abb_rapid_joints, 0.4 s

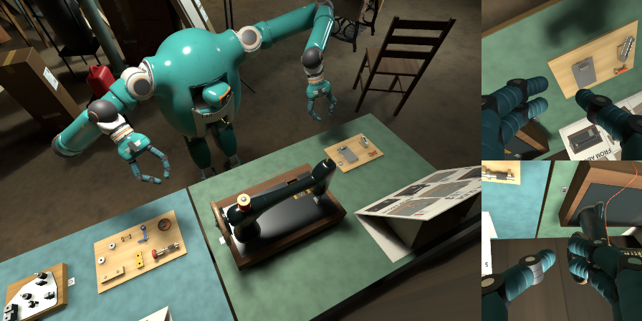R joints 26 73 21 134 79 -87 -51, 428 -311 267, 66 24 -71, -21 97 13, 12, tips 0 -15 145, 12 14 146, -12 14 146. L joints 67 100 -51 133 76 -74 -64, 421 354 161, 41 11 -90, 44 84 31, 26, tips 0 22 145, 12 -21 147, -12 -21 147. Torso joints 469. Base. Camera 904 -277 867, -53 26 -80, 51 86 -6
T_ROB_R: MoveAbsJ [26.4,73.3,20.9,134.1,79.2,-87.4,-51.4], vmax, fine, tool0;
T_ROB_R: g_MoveTo 11.9;
T_ROB_R: Set_thumb [0.0,-15.0,145.3];
T_ROB_R: Set_index [11.5,14.0,146.5];
T_ROB_R: Set_middle [-11.5,14.0,146.5];
T_ROB_L: MoveAbsJ [67.2,99.8,-51.3,133.0,76.4,-74.3,-63.5], vmax, fine, tool0;
T_ROB_L: g_MoveTo 26.0;
T_ROB_L: Set_thumb [0.0,22.1,145.4];
T_ROB_L: Set_index [11.5,-21.1,146.6];
T_ROB_L: Set_middle [-11.5,-21.1,146.6];
Set_torso [469.5];
Set_base [0.0,0.0,0.0];

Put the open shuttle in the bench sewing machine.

T_ROB_R: MoveAbsJ [26.3,73.3,20.9,134.0,79.2,-87.3,-51.6], vmax, fine, tool0;
T_ROB_R: g_MoveTo 11.7;
T_ROB_R: Set_index [11.5,13.6,147.0];
T_ROB_R: Set_middle [-11.5,13.6,147.0];
T_ROB_L: MoveAbsJ [67.2,99.6,-51.3,133.0,76.3,-74.5,-63.5], vmax, fine, tool0;
T_ROB_L: g_MoveTo 26.5;
T_ROB_L: Set_thumb [0.0,22.0,145.0];
T_ROB_L: Set_index [11.5,-21.4,146.2];
T_ROB_L: Set_middle [-11.5,-21.4,146.2];
Set_base [9.6,61.0,-1.8];
